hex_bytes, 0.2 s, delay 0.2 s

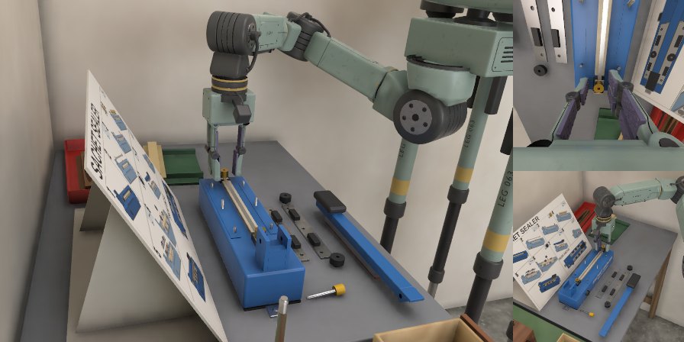R -34 348 813, 0 100 0, -93 0 -37, 31. Base. Camera 1201, 3 40 92, 100 -7 0

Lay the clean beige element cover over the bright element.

76A84A73F80080080CBD7800800800
